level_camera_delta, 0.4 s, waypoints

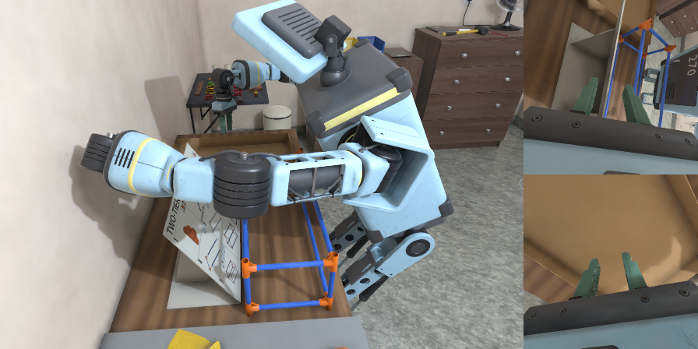R -166 611 1269, 0 99 -14, -46 -12 -88, 36. L -255 480 712, 36 71 60, 87 -48 5, 40. Base. Camera 770, -2 55 83, 100 3 0

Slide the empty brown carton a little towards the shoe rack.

R502542632513449505500 L500500500 B500500500
